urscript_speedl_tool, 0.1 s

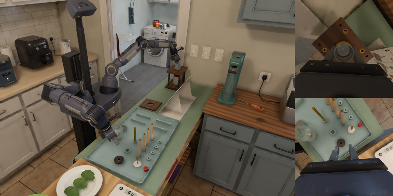R -156 759 814, 33 92 20, 51 0 -86, 31. L 313 734 1854, 36 93 11, 27 1 -96, 54. Base. Camera 1817, 1 51 86, 100 -2 0

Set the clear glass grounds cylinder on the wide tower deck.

speedl(in_tool([0.000, 0.000, 0.000, 0.00, 0.00, 0.00]), a=5) # right
rq_move(184) # right
speedl(in_tool([0.000, 0.000, 0.000, 0.00, 0.00, 0.00]), a=5) # left
rq_move(96) # left
set_base([0.000, 0.000, 0.00])
